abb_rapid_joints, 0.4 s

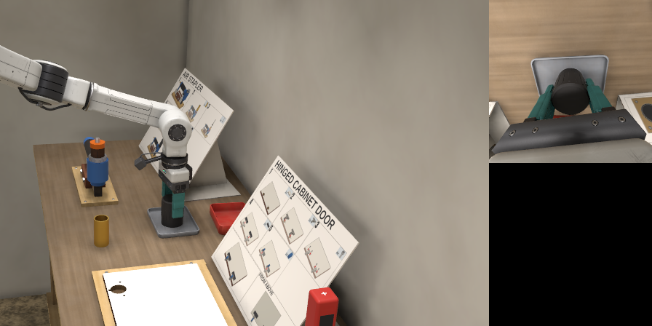R joints -42 61 89 52 -66 -73 -13, 894 89 49, 0 0 -100, 0 100 0, 58. Torso joints 560. Base. Camera 243 -1468 909, 44 81 -39, 89 -45 7
MoveAbsJ [-41.9,61.1,88.9,51.8,-65.9,-73.2,-13.3], vmax, fine, tool0;
g_MoveTo 57.6;
Set_torso [560.0];
Set_base [0.0,0.0,0.0];

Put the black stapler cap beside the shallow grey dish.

MoveAbsJ [-42.0,61.0,88.9,51.8,-65.7,-73.1,-13.4], vmax, fine, tool0;
g_MoveTo 71.6;
Set_base [0.0,-0.1,0.0];
